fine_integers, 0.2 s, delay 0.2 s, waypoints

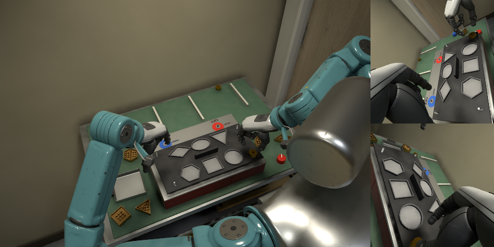R 374 11 980, 0 0 -100, 86 51 0, 19, tips 15 23 124, 15 71 125, 7 43 74. L 422 289 1046, 0 0 -100, -57 82 0, 62, tips 15 6 124, 15 -99 126, 6 -44 74. Base. Camera -56 409 1683, 63 -27 -73, -43 -90 -3
37363,1121,98047,15573,27263,-26,1915,1495,2293,12421,1549,7075,12526,665,4341,7369,42155,28896,104595,-9369,29976,-52,6230,1511,580,12445,1528,-9923,12568,636,-4378,7392,0,0,0

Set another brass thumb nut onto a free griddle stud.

37385,1219,98053,15617,27307,12,1830,1473,2269,12422,1548,7116,12531,662,4389,7338,42132,28980,104592,-9370,29973,-74,6118,1518,579,12447,1552,-9893,12574,637,-4379,7404,-103,2,1899
